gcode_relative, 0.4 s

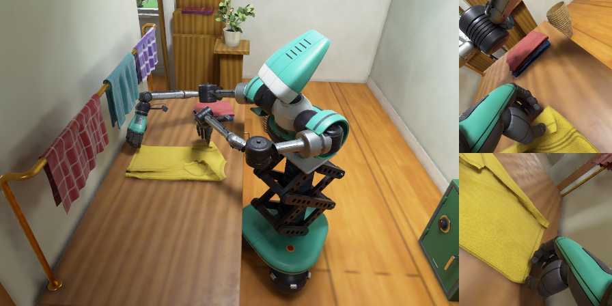R 658 -405 837, 18 -11 -98, 56 83 1, 25, tips 15 27 124, 21 67 125, 4 67 126, -13 67 122, -28 70 110. L 357 -268 840, 0 0 -100, 47 88 0, 25, tips 15 -27 124, 21 -67 125, 4 -67 126, -13 -67 122, -28 -70 109. Base. Camera 994 914 1737, -44 -68 -59, -85 53 2

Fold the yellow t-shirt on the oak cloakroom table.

T1 G91 G1 X-3.1 Y3.5 Z-18.8 A0.0 B0.0 C0.0 S25.3
T2 G91 G1 X-0.8 Y4.0 Z-18.2 A0.0 B0.0 C1.5 S25.2
